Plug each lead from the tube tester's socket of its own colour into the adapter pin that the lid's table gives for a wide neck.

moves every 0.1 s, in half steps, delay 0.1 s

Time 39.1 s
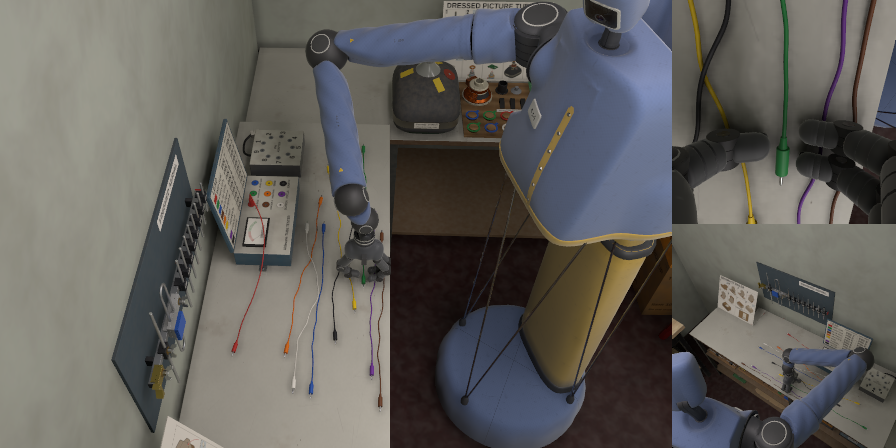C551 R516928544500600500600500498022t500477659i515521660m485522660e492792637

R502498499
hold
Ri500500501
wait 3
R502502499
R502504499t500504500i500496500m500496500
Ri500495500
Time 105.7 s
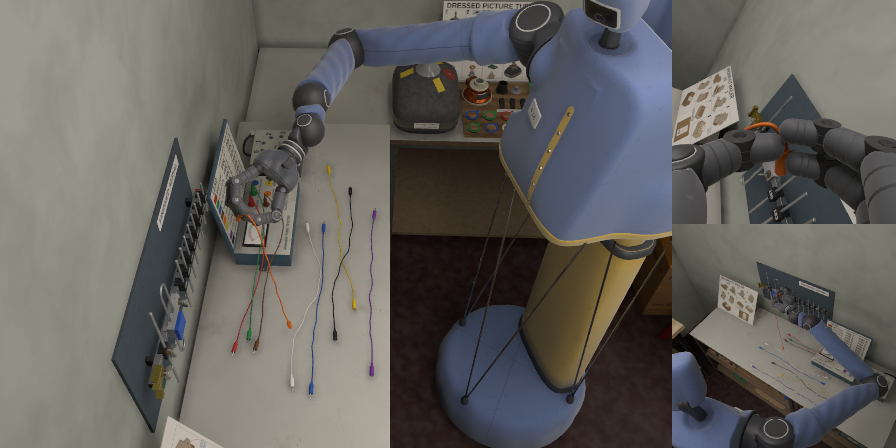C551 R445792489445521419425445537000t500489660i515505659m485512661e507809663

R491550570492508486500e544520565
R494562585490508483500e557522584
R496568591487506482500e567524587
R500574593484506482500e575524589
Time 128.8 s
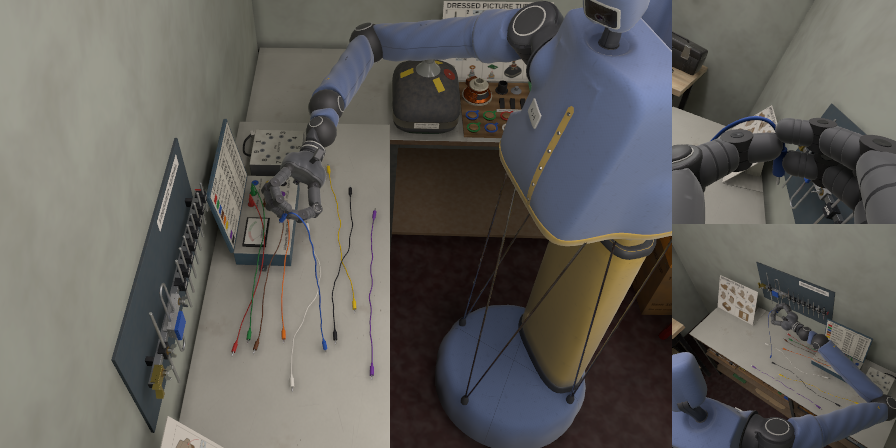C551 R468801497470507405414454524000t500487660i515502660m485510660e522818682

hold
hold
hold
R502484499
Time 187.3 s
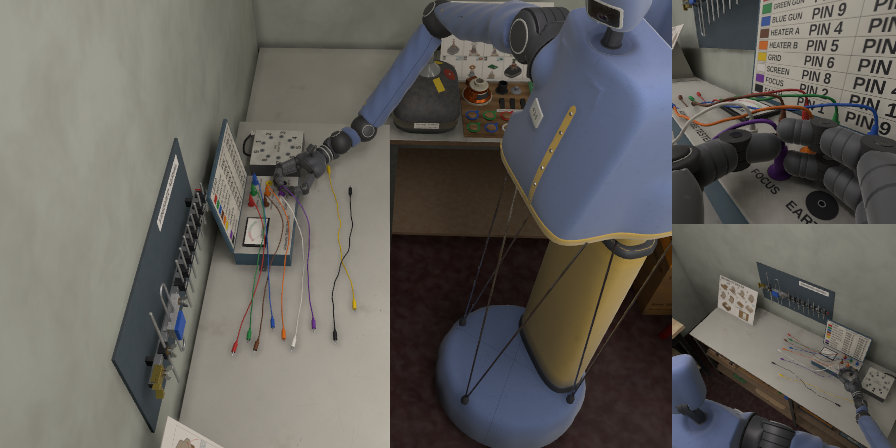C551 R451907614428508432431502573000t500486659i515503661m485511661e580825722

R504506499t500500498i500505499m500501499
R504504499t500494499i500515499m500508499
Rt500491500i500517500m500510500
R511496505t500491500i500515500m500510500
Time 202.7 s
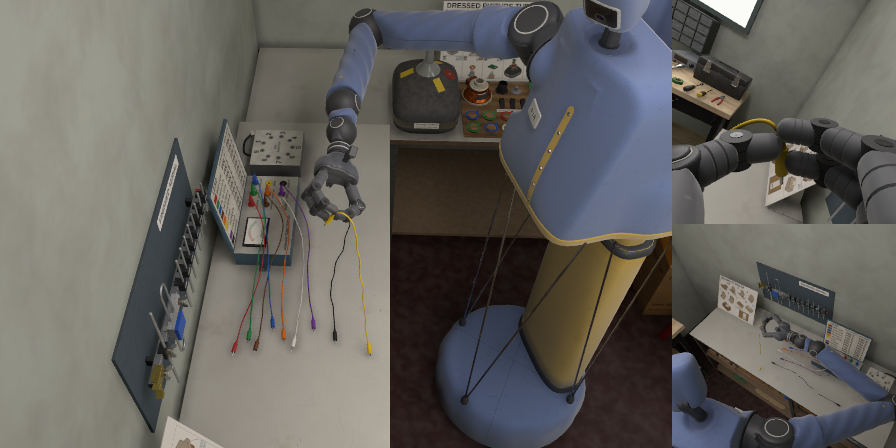C551 R495801495492505400410457506000t500487659i515504660m485512661e522810687

R503486498
R504472499498502501500
R505460504
R510456510500500500500
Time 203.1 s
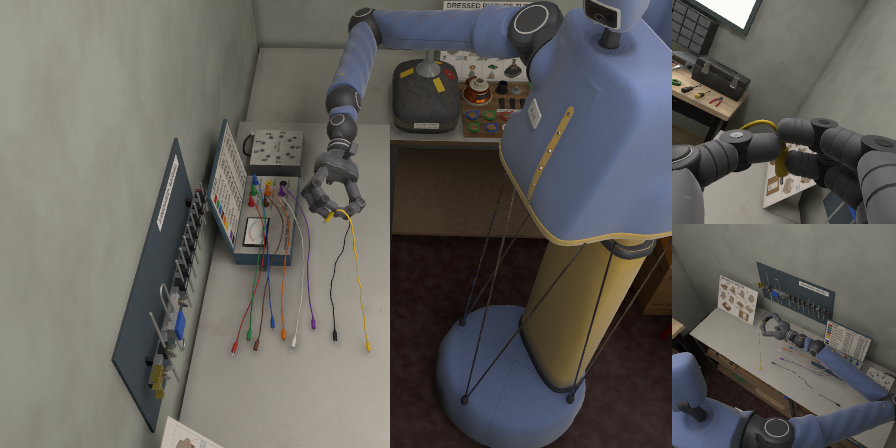C551 R495797495491504401410456507000t500487659i515504660m485512661e521809687

R514466520
R517480524
R519492531
R520496532
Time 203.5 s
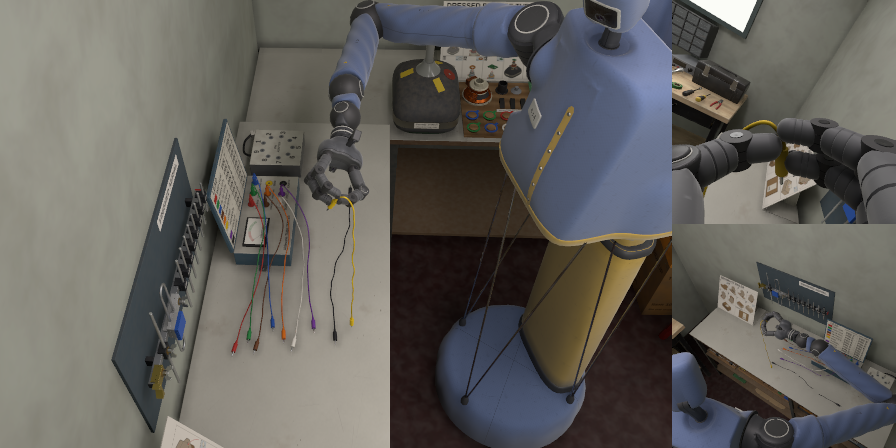C551 R497791500491504401410457507000t500487659i515504660m485512661e523805691

R519498533e529482541
R519498533e530480542
R520498532
R520498532
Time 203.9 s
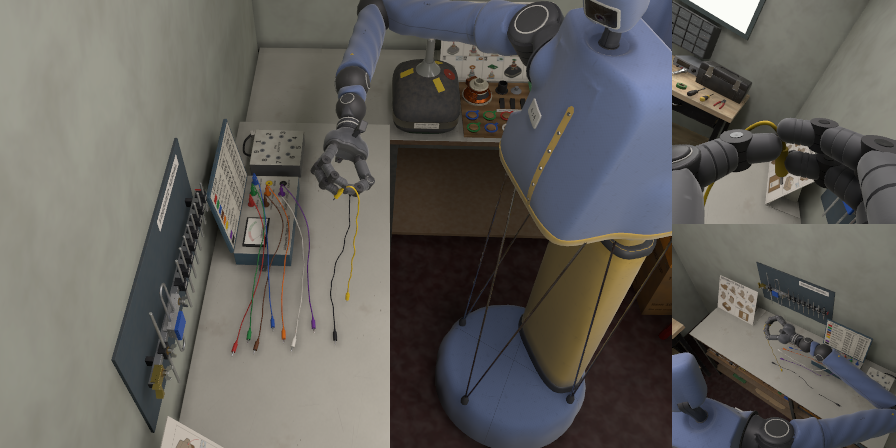C551 R500792508491504401410457507000t500487659i515504660m485512661e528802699

R520498532
R520498532
R519498533
R518500532
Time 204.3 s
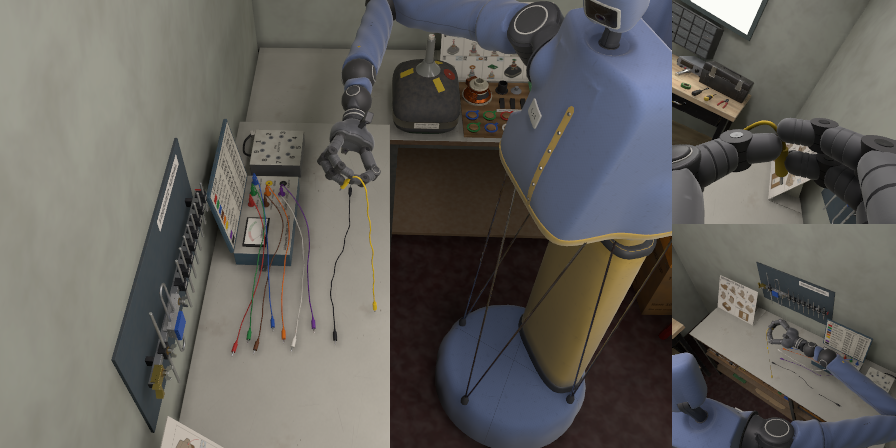C551 R504792515491504401410457507000t500487659i515504660m485512661e534799706

R508510536499500498500
R497522541498502497500
R483538552495506493500
R470552561495508489500
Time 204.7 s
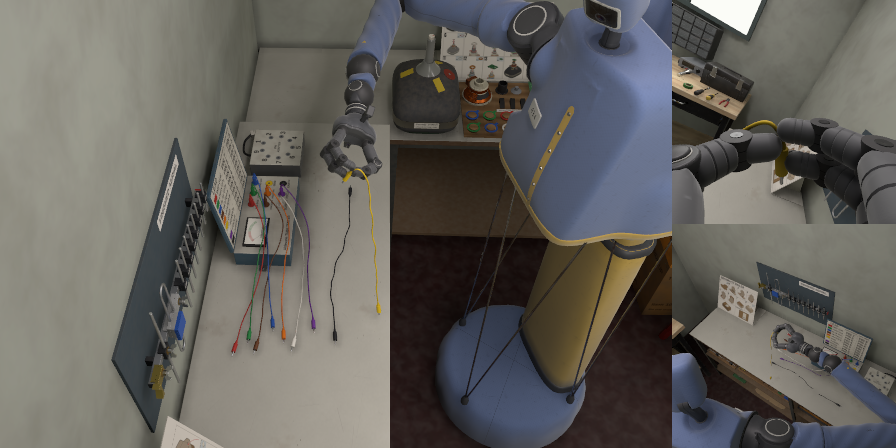C551 R504795524489503401409458508000t500487659i515504660m485512661e542797714

R459564571494510487500e562484546
R456572576492512486500e560482543
R454576577491514484500e557486538
R454574577491516484500t500511493m500489494
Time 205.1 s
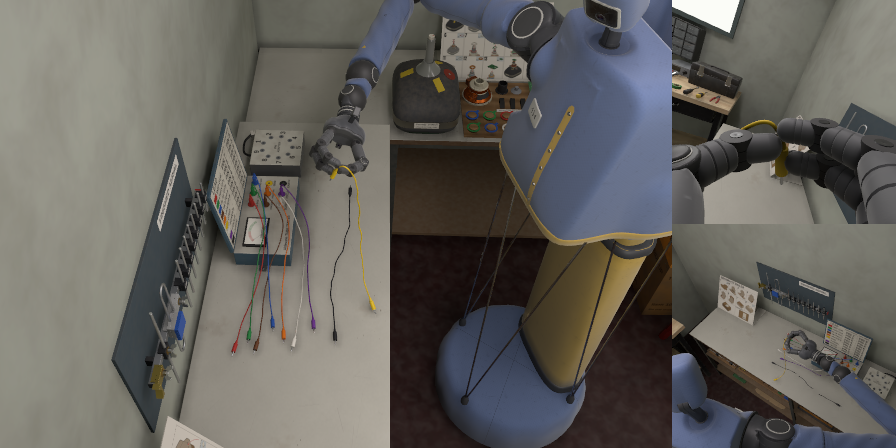C551 R495809540482500402407468517000t500487659i515504660m485512661e554794723

R454572577491516484500
R453572580491518484500
R453572580491520484500t500513492i500490493m500487493
R452570578491520484500t500515490i500488492m500486492
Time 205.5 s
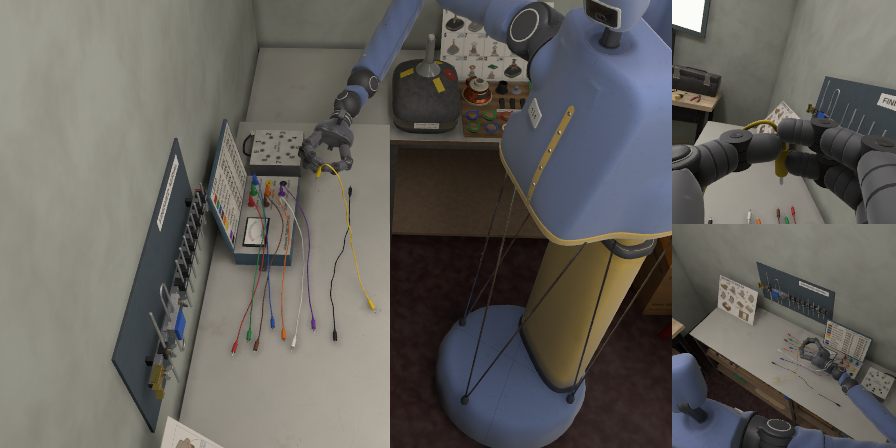C551 R484826558470496405407481530000t500487659i515504660m485512661e564793729

R454570577492520486500t500517489i500487491m500484491
R452570578492520486500t500519488i500485490m500483490
R452570581495520486500t500520486i500484489m500481489
R451570579496522488500t500520486e511502505
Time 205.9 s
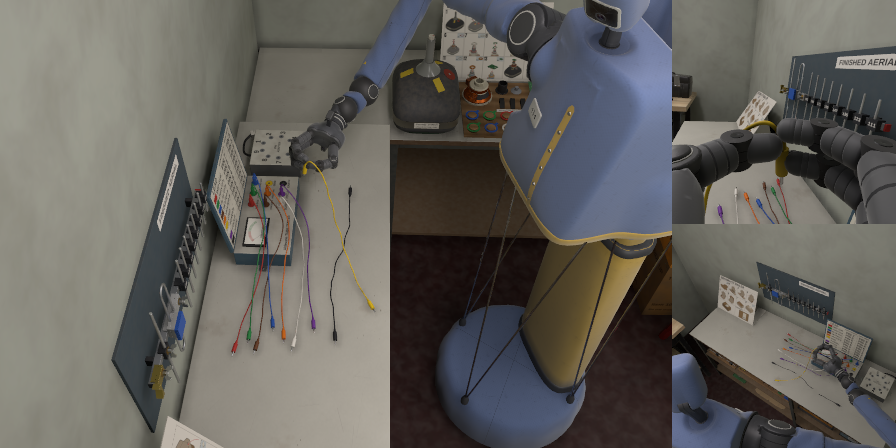C551 R473841575457495410410493544000t500487659i515503660m485512661e570793731

R451568579496522488500
R452568578497520490500
R452568578499520491500
R451568579499520491500i500483489
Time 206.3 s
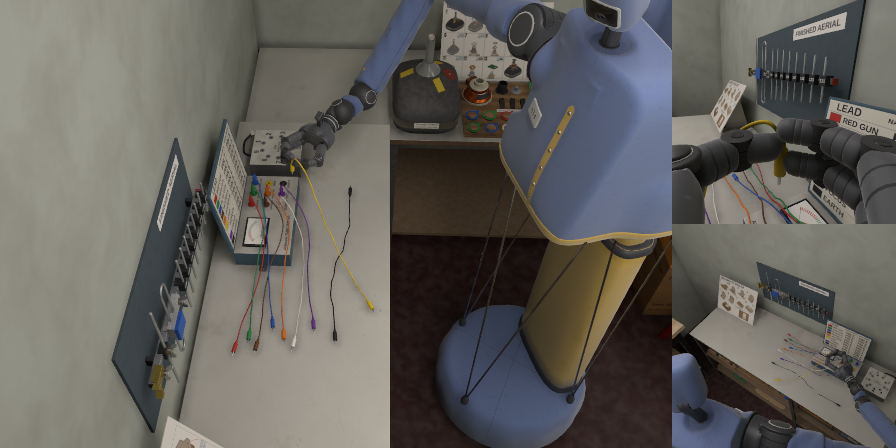C551 R462857593444498417417502556000t500487659i515503660m485510660e572794732

R450570577499520491500
R450572577501518492500
R451574576503518493500
R453576572504516495500e492532486
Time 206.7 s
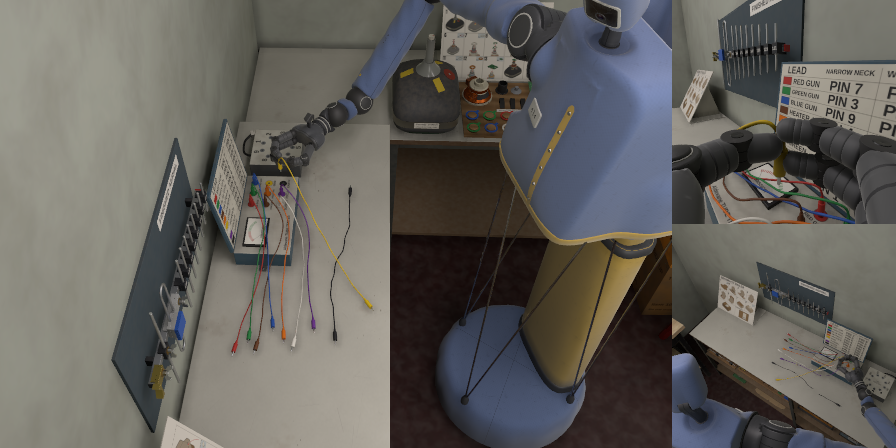C551 R451872611434501425425506566000t500487659i515503661m485510660e573799731

R458578562504514495500e490538483
R463576551502512496500e491544480
R475572535
R483558522502504499500
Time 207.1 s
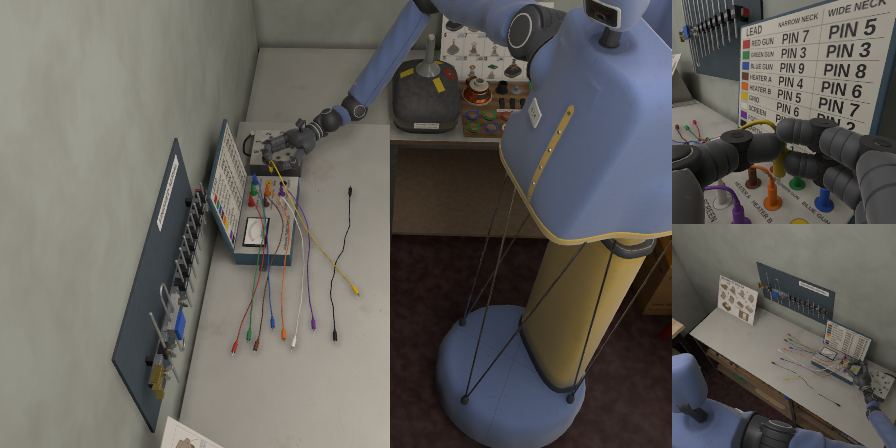C551 R442890624428504431431508572000t500487659i515503661m485510660e571806728

R491544509
R497528502t500520486i500485489m500483490
R502514499t500517489i500487491m500486492
Rt500513492i500490493m500488494
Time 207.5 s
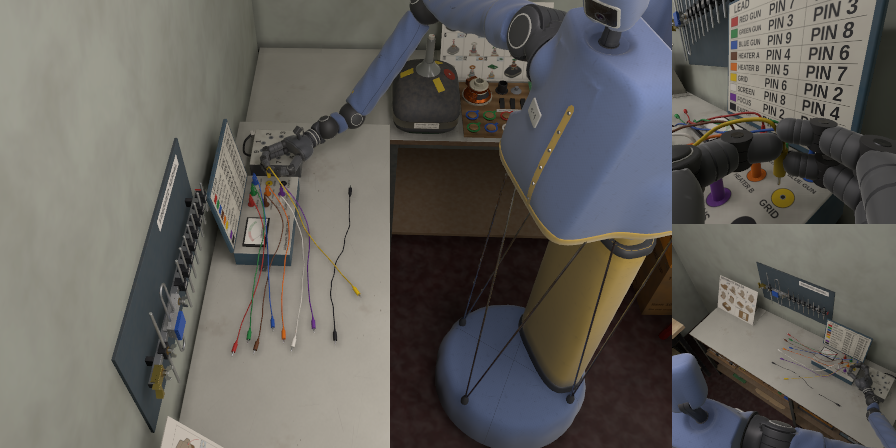C551 R440899626427505431432508573000t500487659i515503661m485510660e570813724

Rt500511494i500492495m500491496
Rt500508495i500494496m500492497
Rt500509494m500492496
hold
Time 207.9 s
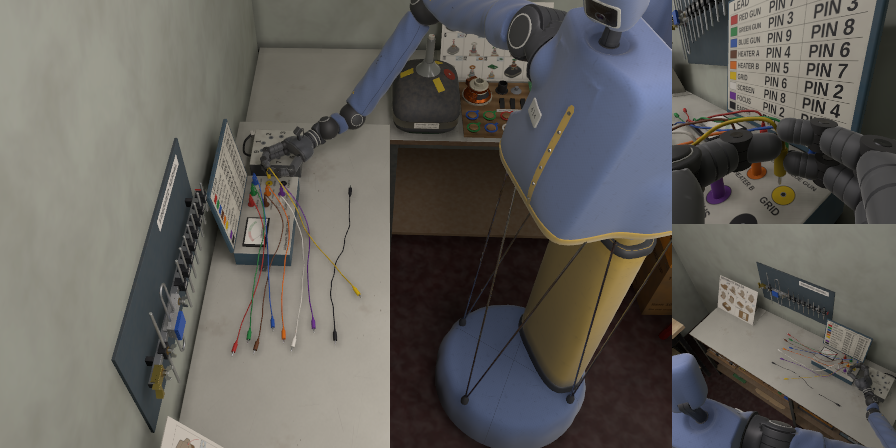C551 R440899626427505432432507573000t500487660i515504661m485511661e570814724

R500494497t500510494i500492495m500491496
hold
R502494499t500511493i500491494m500490495
hold
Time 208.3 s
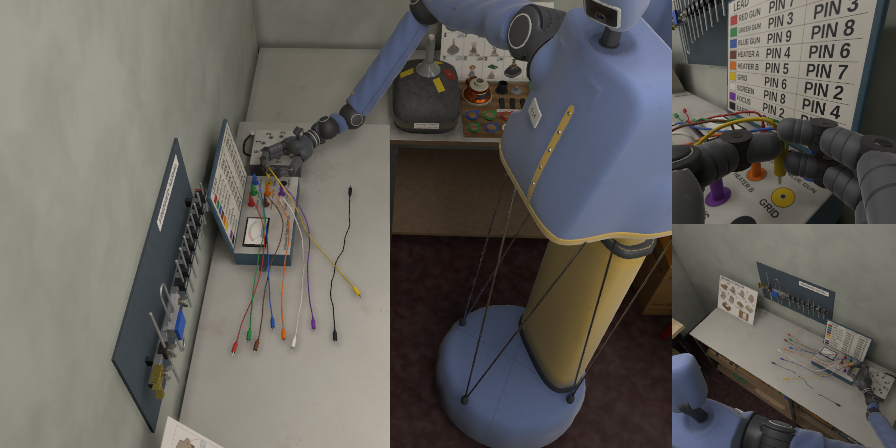C551 R440899626427505432432508573000t500487660i515504661m485511661e570814724

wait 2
R502498499501500502500
R506502501502500503500
R507506503502500506500
R507508503503500508500
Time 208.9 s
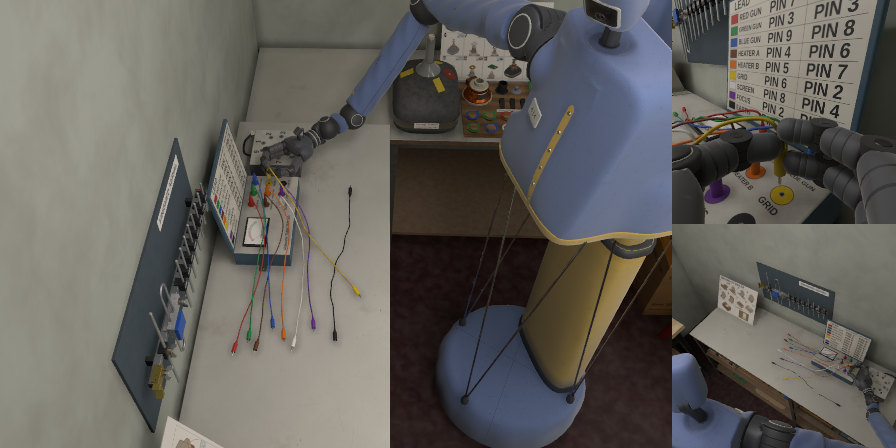C551 R440900626427505432432506573000t500487660i515504661m485511661e570814724

R506508501505500507500
R504506499503500505500
R499504496
R497504492
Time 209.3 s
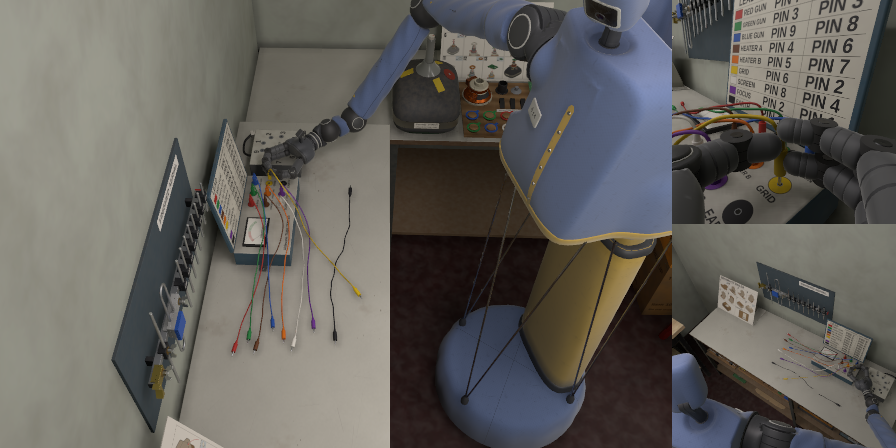C551 R441902627427503432432501573000t500487660i515504661m485511661e570816723

R495504493
R500506497
R503506500
R503504500
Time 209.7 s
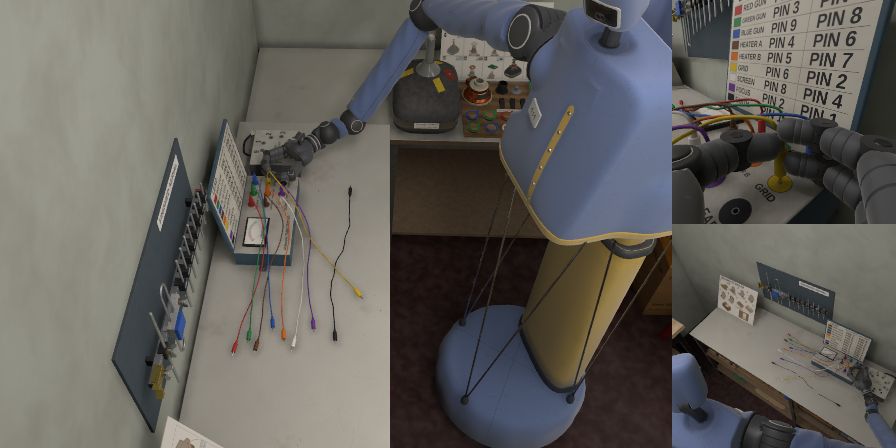C551 R440904626427503432432501573000t500487660i515504661m485511661e570818722

R502504499
R503506498t500514492i500489493m500488494
R503506498t500513492i500490493m500489494
R503506498t500510494i500492495m500491496
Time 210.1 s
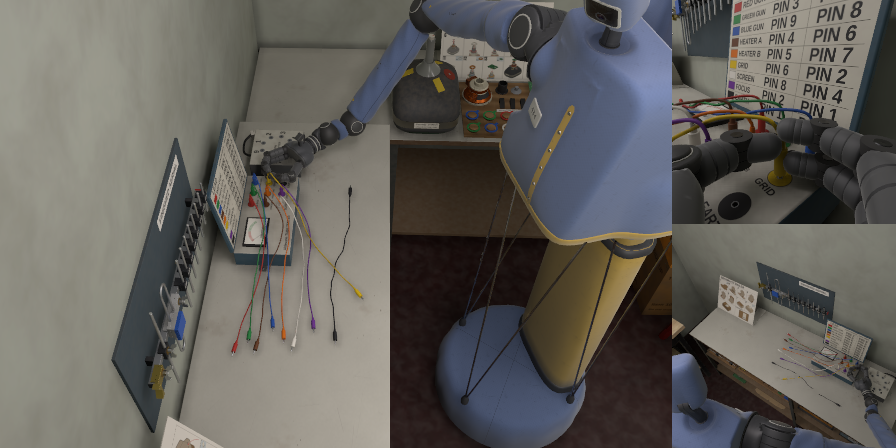C551 R440905626427503432432501573000t500487660i515503661m485511661e570819721

R503508498t500508495i500494496m500493496
R503512498t500505497i500496497m500495498
R502514499
R502516499e493512490
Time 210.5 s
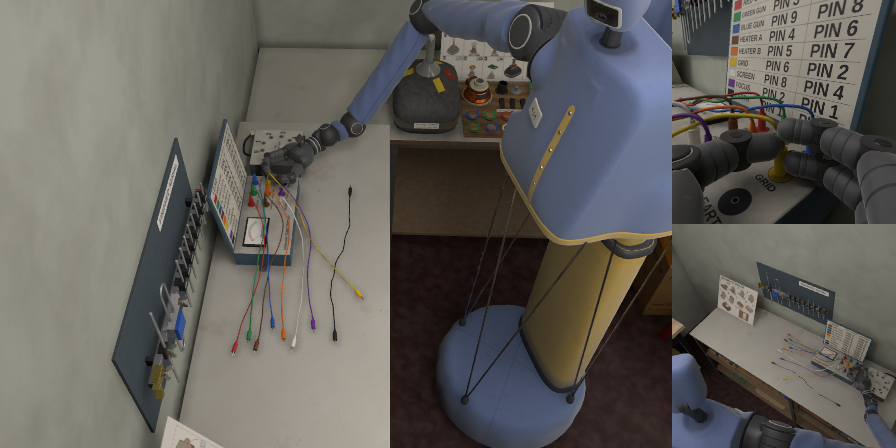C551 R440906626427503432432501573000t500486660i515504661m485511661e570820720

R504516499t500507496m500494497
Ri500495496
hold
hold
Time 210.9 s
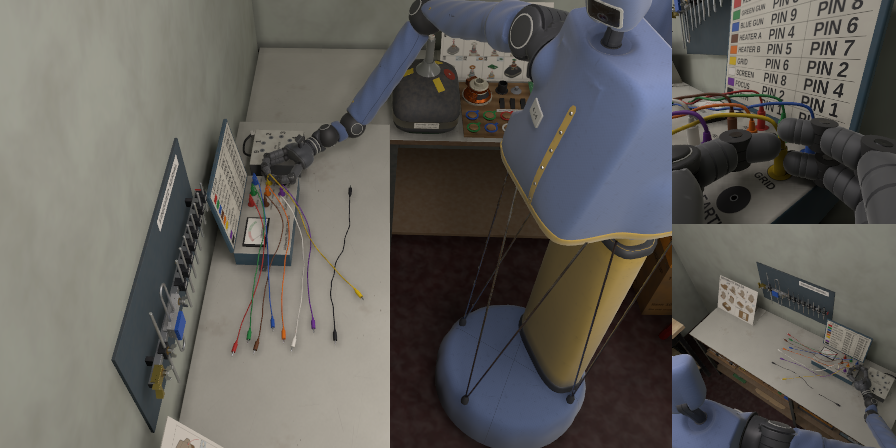C551 R440907626427503432432501573000t500486660i515504661m485511661e569821720

R504508499t500508496
R504504499t500503497i500502498m500499498
Rt500495498i500512499m500507499
R507502500t500491499i500517499m500511499
R518494512t500491500i500515500m500511500
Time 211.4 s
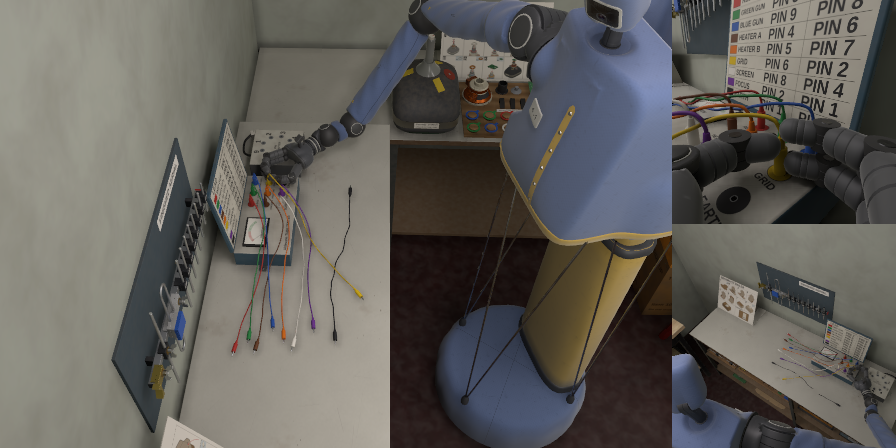C551 R440907626427504432432502573002t500485659i515507660m485512660e569820720

R534480520500500503500m500506500
R554456511505496504500t500498500
R568436489512490506500
R569432451521482509500
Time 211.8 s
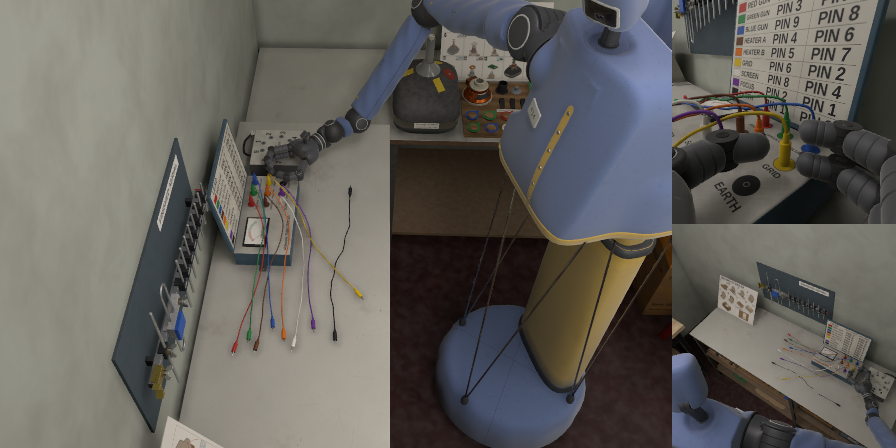C551 R446903629428505431431500572023t500476658i515521660m485522660e572814725

R565440415529474514500
R555450397534466517500
R548462392536460519500e475458503
R542470394536456523500
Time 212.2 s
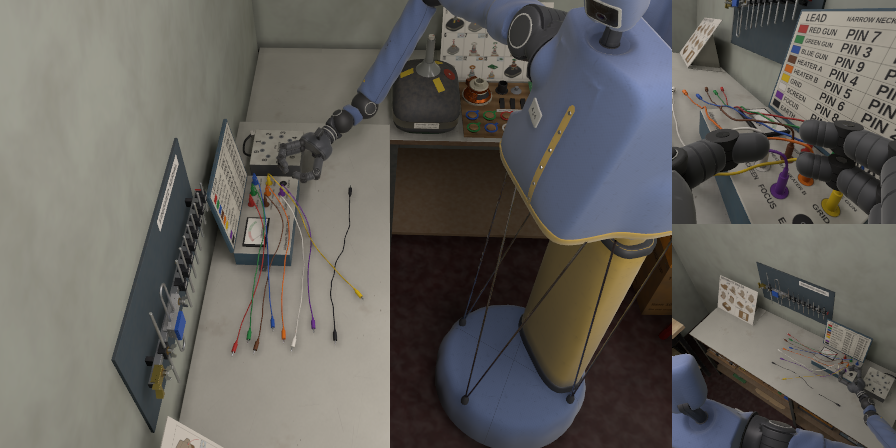C551 R459891614439513422421480558023t500476658i515522660m485522660e573800731

R536476396535454529500
R534484400534452530500
R531486402535450532500
R527488407534448535500
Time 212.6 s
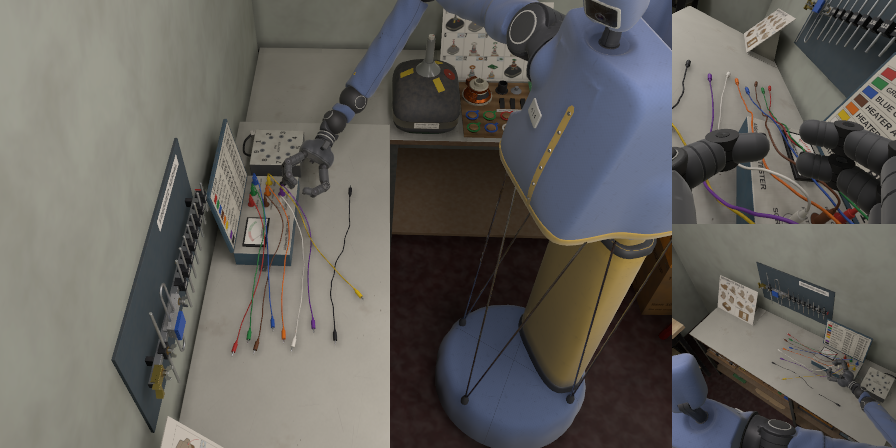C551 R468887592461524411415453524023t500476658i515522660m485522660e567797729

R524490409531448537500e435502463
R522492413529448538500
R521494416528446539500
R521496419528446539500
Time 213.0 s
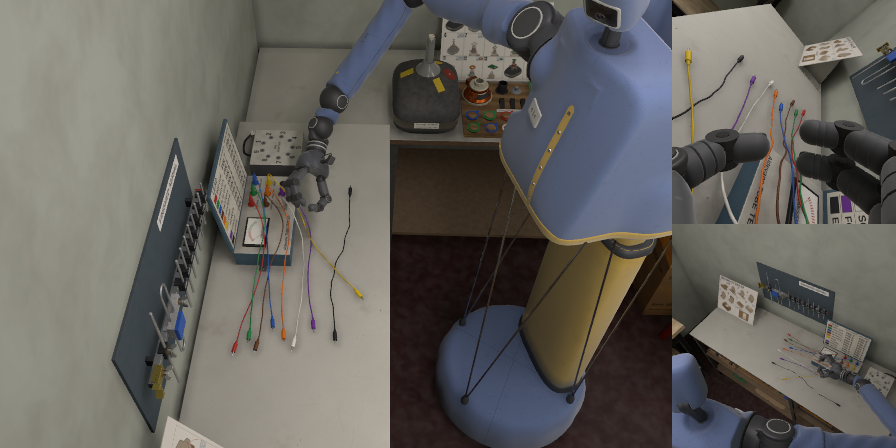C551 R473886573486538408430431482023t500476658i515522660m485522660e554797722

R520496417526446540500
R520496417523446540500e409492430
R521498419523446540500
R519500420523444540500
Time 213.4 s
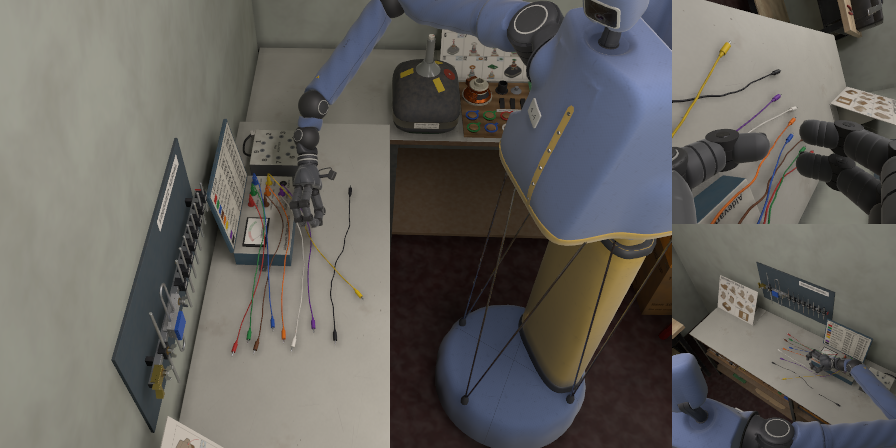C551 R478887556507552415467421448023t500476658i515522660m485522660e537798709

R520500422522444541500
R519502423522444541500
R520502422521446539500e410470394
R519504420522444538500e411462384
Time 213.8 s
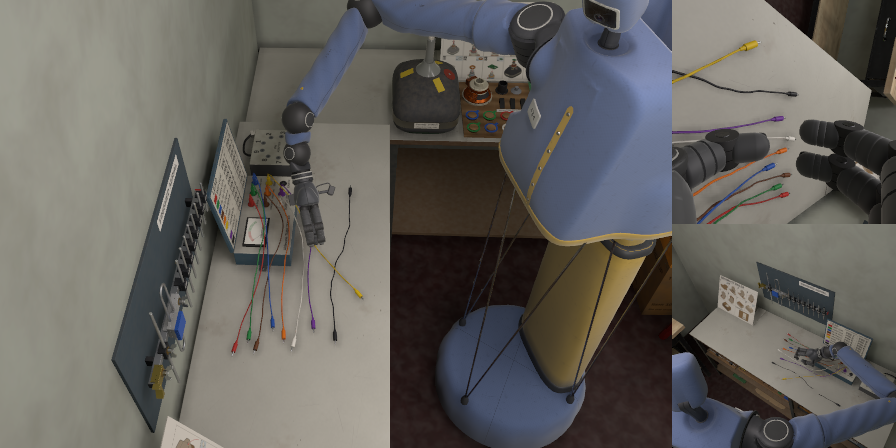C551 R482888541521569430516427433023t500476658i515522660m485522660e518794691

R522506421522444538500e414462375
R523508418521444537500e421464367
R523510418523444535500e428460360
R521512419523444535500e434460348
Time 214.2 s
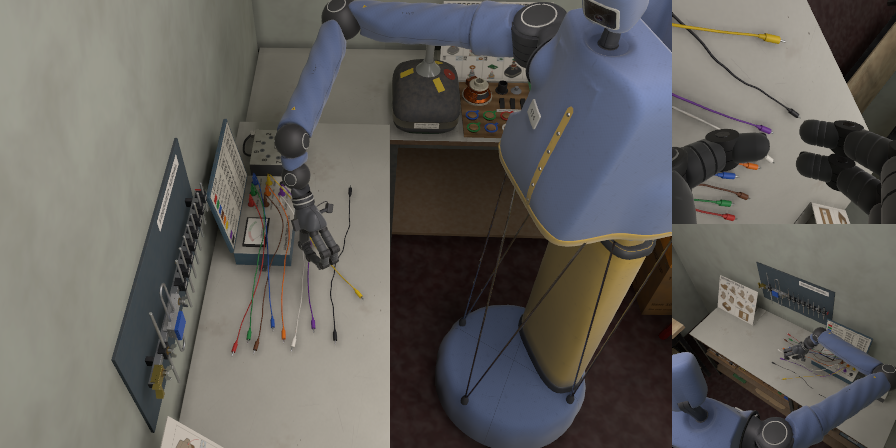C551 R486890525524584451560448440023t500476658i515522660m485522660e501787666

R522516421523446533500
R523520422524450530500e458480344
R523522422524452530500e468486341
R523526422522452528500e478484337
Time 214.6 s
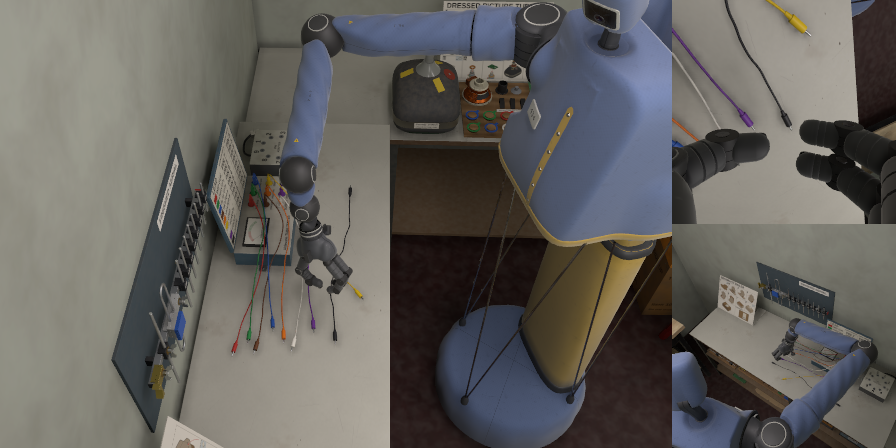C551 R490895509518595474590473464023t500476658i515522660m485522660e489780634

R523532425523454525500e487480333
R520536434522460521500
R517538448518466519500
R513536466514478512500
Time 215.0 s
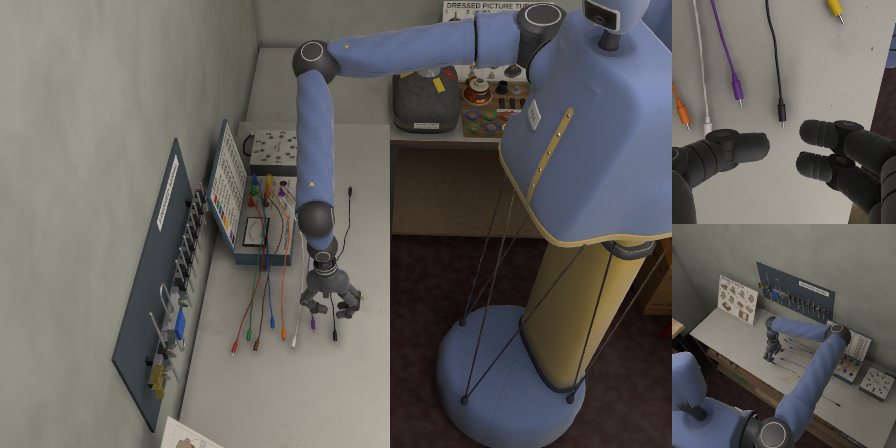C551 R493902494506600494600494494023t500476658i515522660m485522660e486776600

R507532483507490507500
R504520495
hold
R502498499
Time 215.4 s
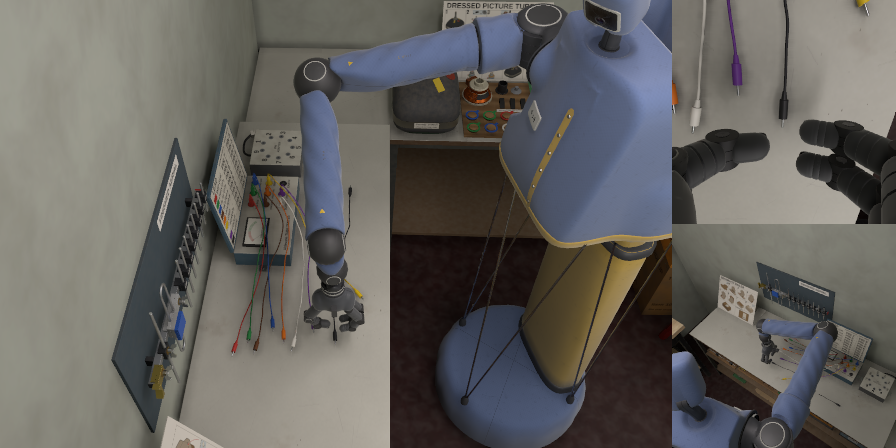C551 R495909489500600501600500505023t500476658i515522660m485522660e487778588

hold
hold
hold
hold
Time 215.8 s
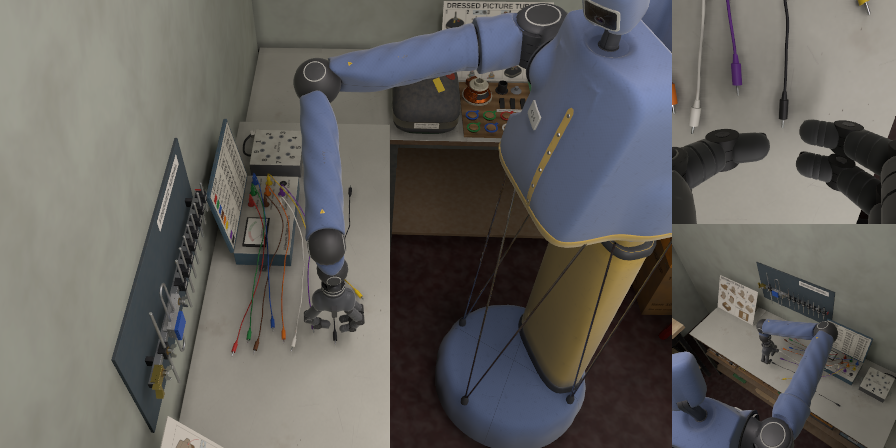C551 R495909489500600500600500505023t500476658i515522660m485522660e487778588

R502500499
hold
hold
hold
R503506508
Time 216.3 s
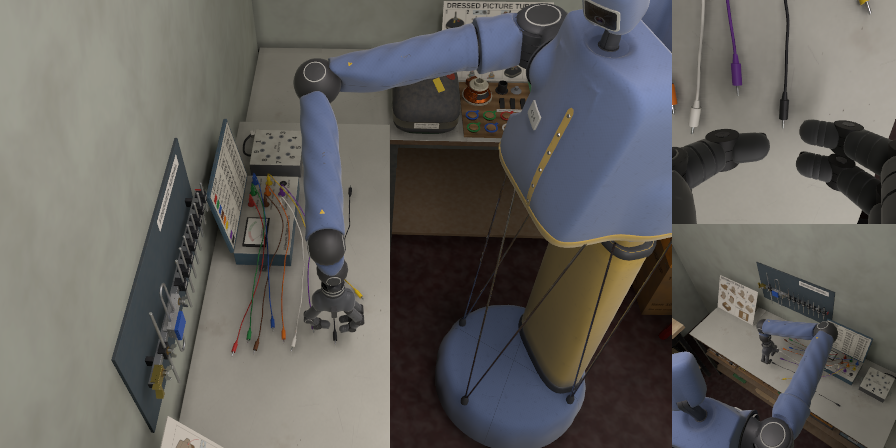C551 R494909489500600500600500505023t500476658i515522660m485522660e487778588

R502520516
R501538526
R502550528
R502554523
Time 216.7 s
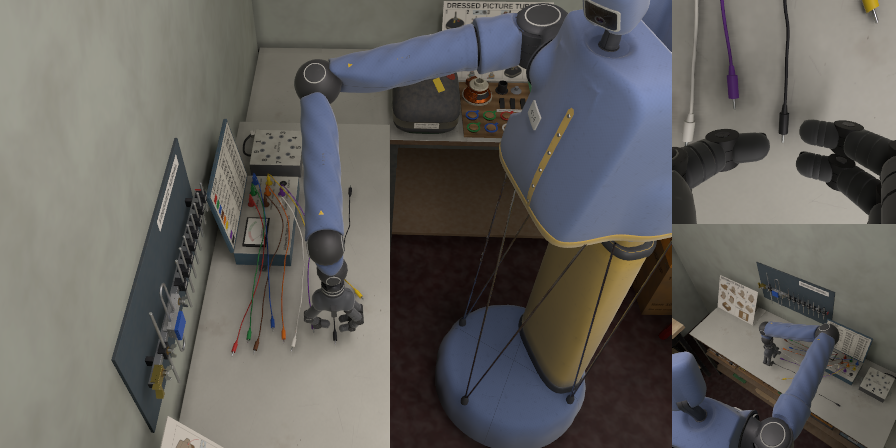C551 R494915493500600500600500505023t500476658i515522660m485522660e487781590

R500548514
R502536506
R503524500
R502510499498498501500e502506499
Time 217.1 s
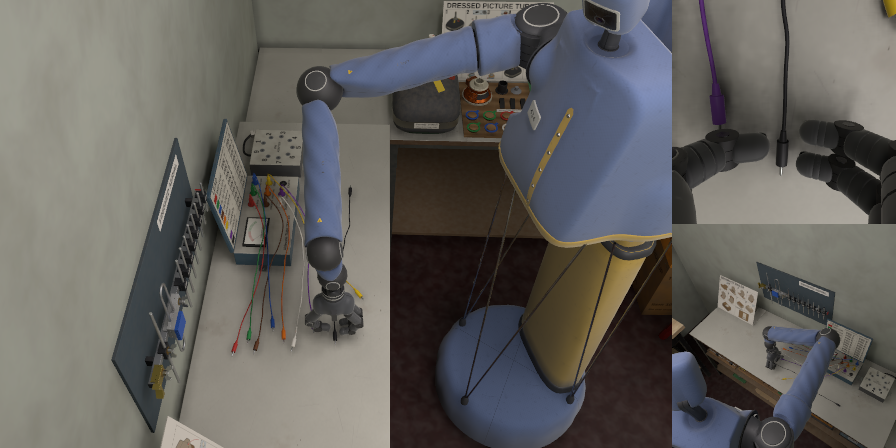C551 R494925496500600500600500505023t500476658i515522660m485522660e488788592

Re500498500
hold
hold
hold
R504500499
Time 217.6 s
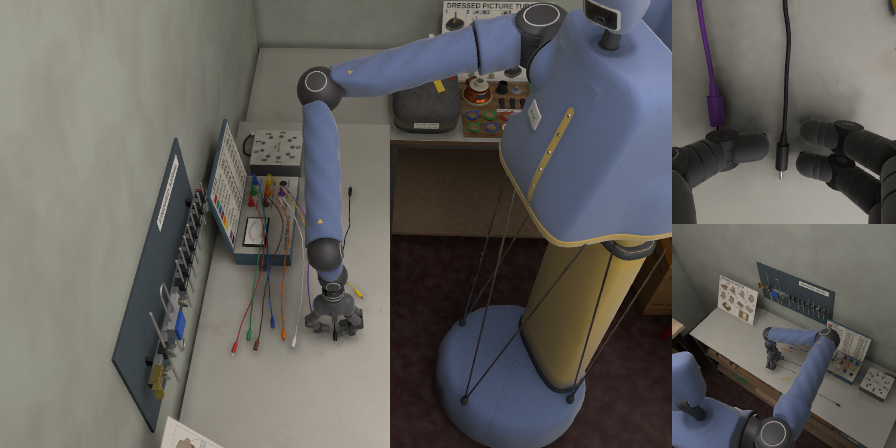C551 R494926496500600500600500505023t500476658i515522660m485522660e488788592

R504502499
R503504500
R502504499
R503504500
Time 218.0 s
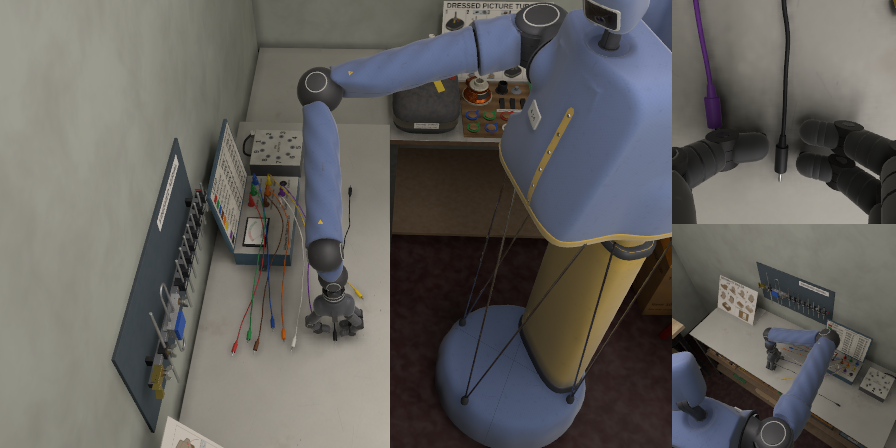C551 R494927496500600500600500506023t500476658i515522660m485522660e488788592

R503504498
R502504499
R502506499
R502506499
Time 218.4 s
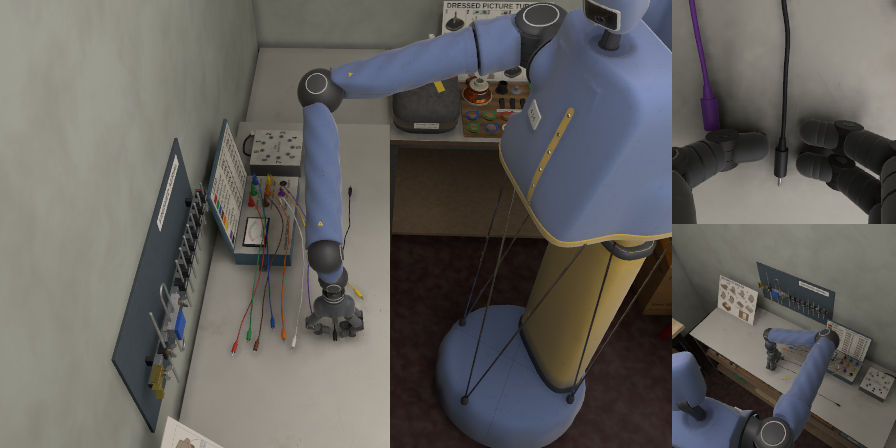C551 R494928496500600500600500506023t500476658i515522660m485522660e488789592

R502498499
Rt500500501i500500501m500500501
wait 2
R504498499
hold
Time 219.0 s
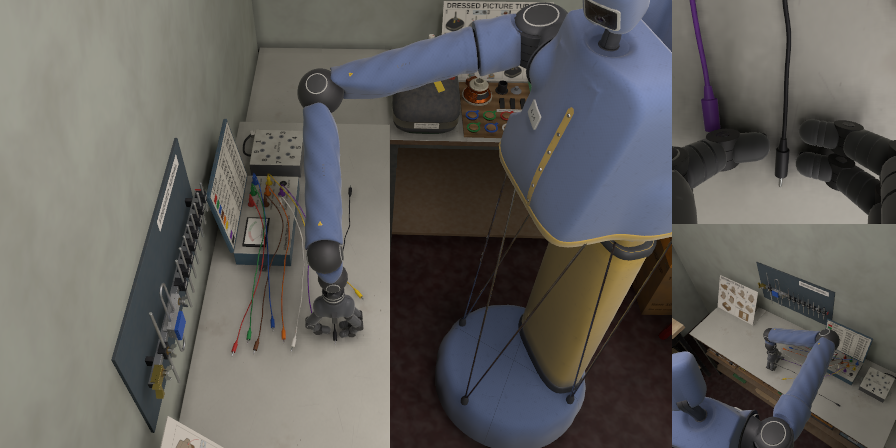C551 R494928496500600500600500505022t500477659i515522660m485521660e488789592

Rt500501500
R502502499
R502504499t500504500i500497500m500496500
Rt500505500i500495500m500495500
Rm500495500
R502504499t500503500i500495500m500495500
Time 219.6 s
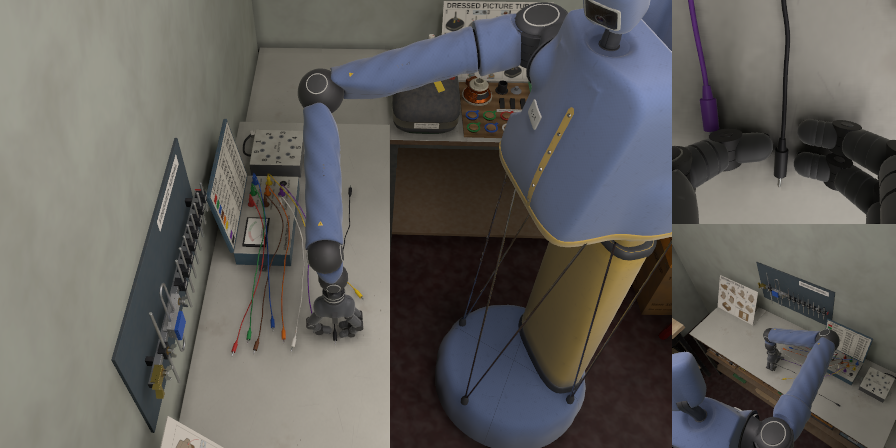C551 R494928496500600500600500505017t500480658i515519660m485519660e488790592

Rt500503500i500496500m500495500
Ri500496501
Rt500503501i500496501m500496501
Rt500498501i500496501m500501501
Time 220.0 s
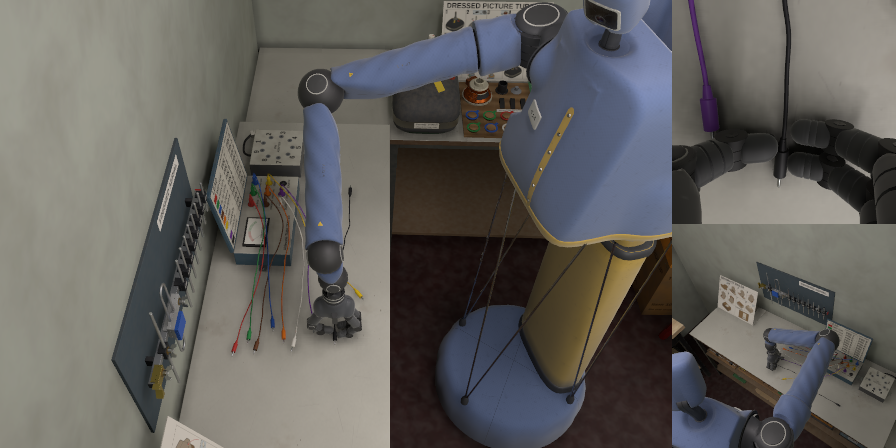C551 R494928496500600500600500505008t500484658i515514659m485513659e488790592

Ri500496501
Ri500495500
hold
Ri500496501
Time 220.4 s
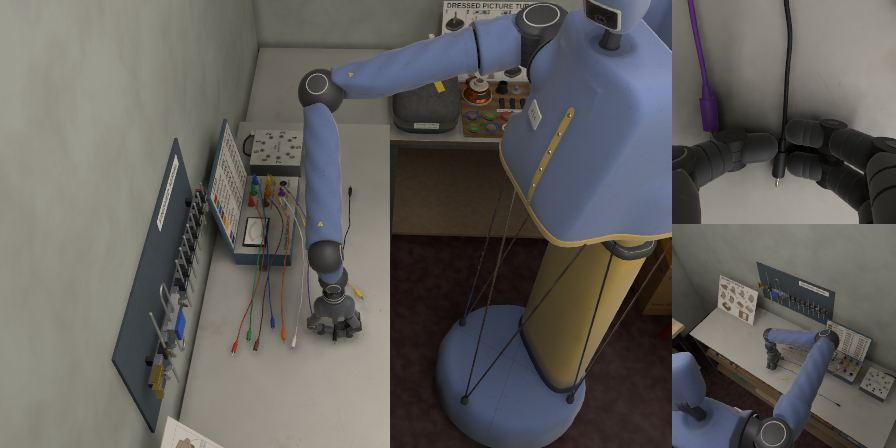C551 R495928496500600500600500505006t500483658i515509659m485513660e488790592

Ri500496501
Ri500496501
Rt500502500i500499500m500499500
Rt500508497i500496498m500494498
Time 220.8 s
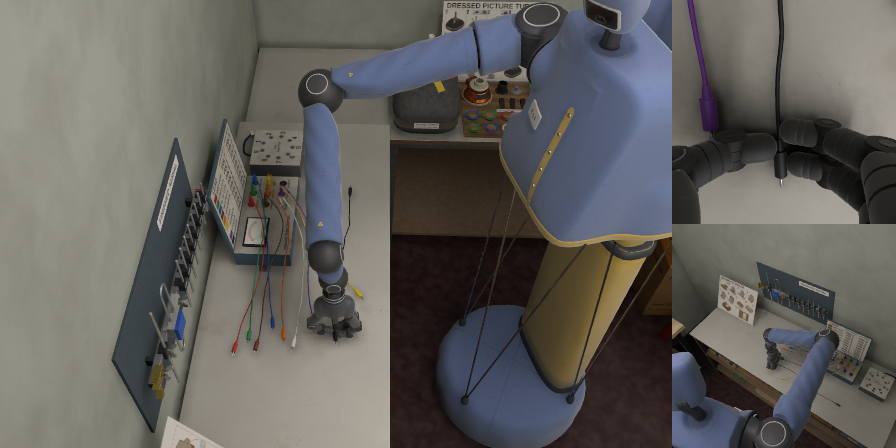C551 R495928496500600500600500505004t500482658i515505660m485513660e488790592

Rt500513493i500492495m500490495
Rt500515492i500490494m500488494
hold
hold
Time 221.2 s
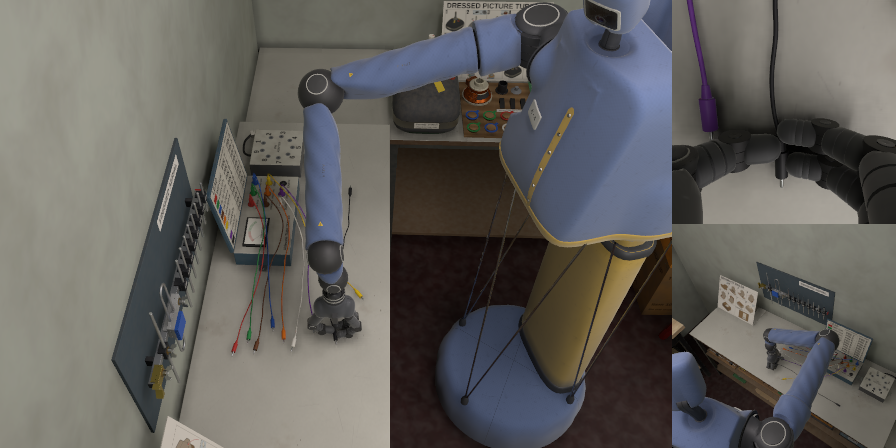C551 R495928496500600500600500506000t500486657i515504659m485512659e488790592

Rm500488495
R502496499i500490495
R502490499
R502482499t500512493
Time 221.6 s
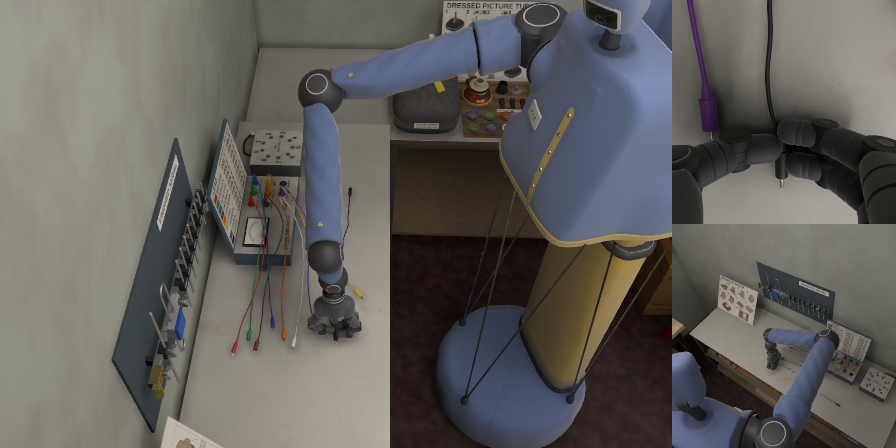C551 R495928496500600500600500506000t500487657i515504659m485512659e488790592

R503476500t500509495i500493496m500491496
R503472500t500506498i500496498m500494498
R502472499t500504499i500497499m500495499
R500480497t500503499i500498499m500496498
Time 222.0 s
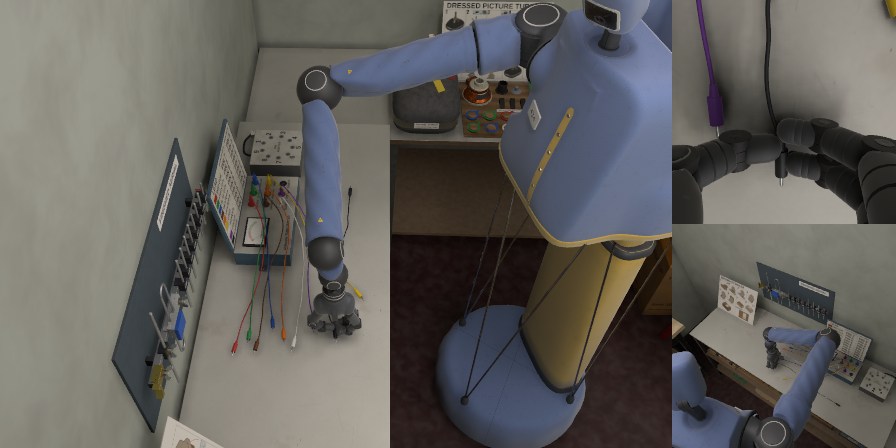C551 R495924497500600499600500505000t500486658i515504660m485512660e488787593

R503490498
hold
hold
R502478499
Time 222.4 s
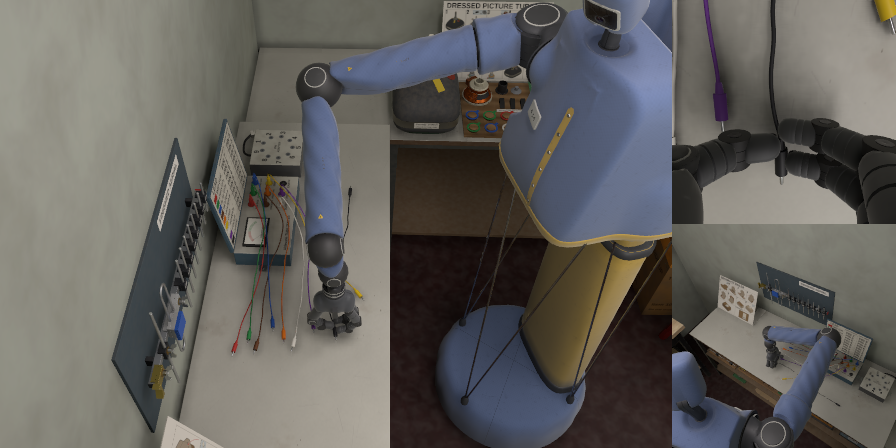C551 R495922496500600500600500505000t500486659i515504660m485512661e488786593

R502454499499504498500m500496498
R500436500492518496500
R501430502484534492500
R498424504476546487500e496490598
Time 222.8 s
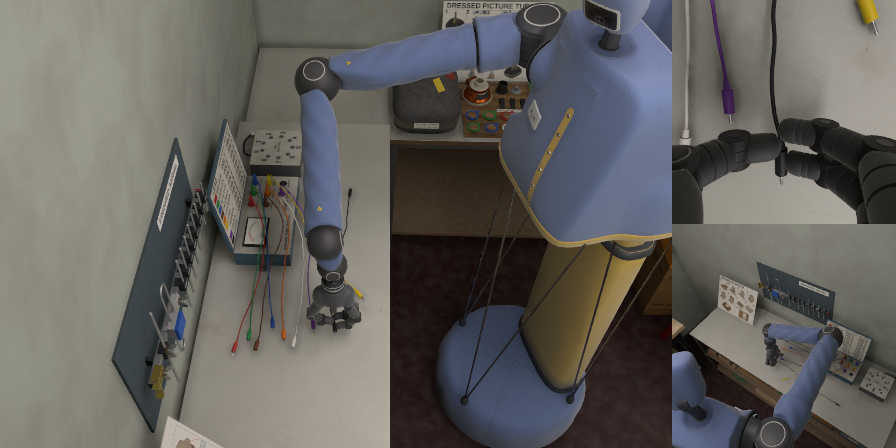C551 R494914496501600497600499500000t500486659i515504660m485512661e487783597

R495422503474550484500
R494424502473552482500
R496428501473552480500
R493430500474552477500
